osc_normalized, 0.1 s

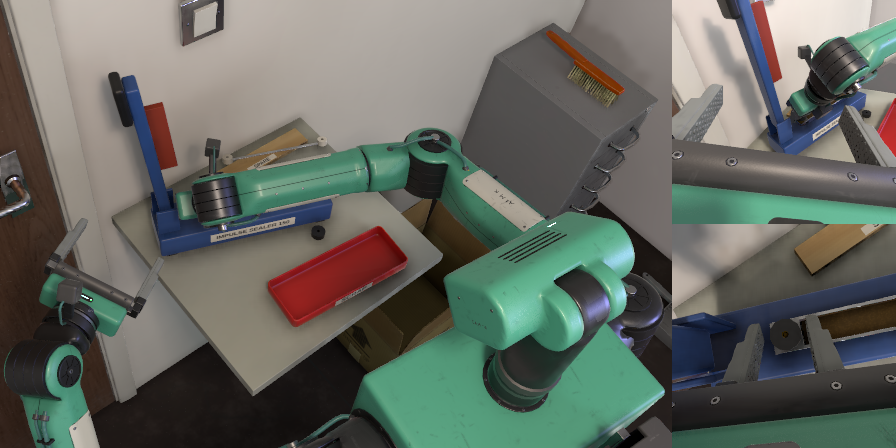R 685 106 92, 57 -16 -81, -27 -96 1, 40. L 527 314 293, 67 -74 -7, -72 -62 -31, 110. Base. Camera -94 466 1216, 45 -40 -80, -53 -84 12

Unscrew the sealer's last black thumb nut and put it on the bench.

[0.000, 0.000, 0.000, 0.000, 0.000, 0.000, 0.99, 0.000, 0.000, 0.000, 0.000, 0.000, 0.000, -1.00, 0.000, 0.000, 0.000]
